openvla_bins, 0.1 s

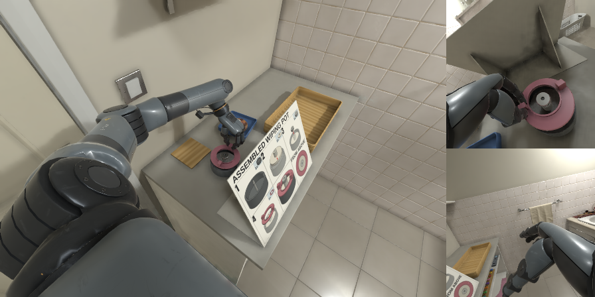R 499 141 295, -24 -18 95, 89 -44 14, 96, tips 17 -13 122, 29 106 123, 6 107 125, -18 107 121. L 32 -17 814, -5 71 70, -89 -35 30, 8, tips 17 -35 123, 25 -60 124, 6 -59 124, -14 -43 56. Base. Head 38 49. Camera 695, 0 -65 -76

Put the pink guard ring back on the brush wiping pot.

128 128 128 128 128 128 255 128 128 128 128 128 128 128 128 128 128 128 128 128 128 129 129 129 127 0 128 128 128 128 128 128 128 128 128 128 128 128 128 128 128 128 128
